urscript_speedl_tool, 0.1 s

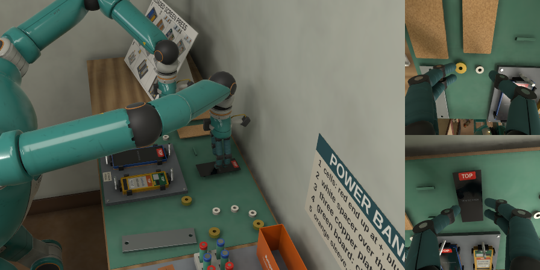R 56 816 1045, -1 100 1, 24 1 -97, 43, tips 0 -31 145, 12 30 147, -12 29 147. L -98 810 1224, -1 100 0, 23 0 -97, 58, tips 0 39 145, 12 -37 147, -12 -37 147. Base. Camera 1690, 1 58 82, 100 -1 0

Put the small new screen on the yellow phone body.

speedl(in_tool([0.000, 0.000, 0.000, 0.00, 0.00, 0.00]), a=5) # right
rq_move(168) # right
set_thumb([0.000, 0.000, 0.000]) # right
set_index([0.000, 0.000, 0.000]) # right
set_middle([0.000, 0.000, 0.000]) # right
speedl(in_tool([0.166, -0.191, 0.002, -0.03, 0.05, 0.10]), a=5) # left
rq_move(136) # left
set_thumb([0.000, 0.000, 0.000]) # left
set_index([0.000, 0.000, 0.000]) # left
set_middle([0.000, 0.000, 0.000]) # left
set_base([0.000, 0.000, 0.00])
